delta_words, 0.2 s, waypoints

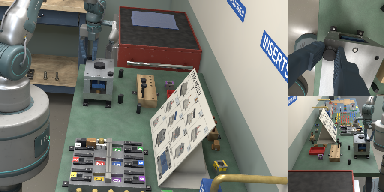R -153 812 1803, 0 100 0, 100 0 -8, 24. Base. Camera 967, 5 48 88, 99 -11 0

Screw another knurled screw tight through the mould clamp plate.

R down 1 tipaway 0 open 10
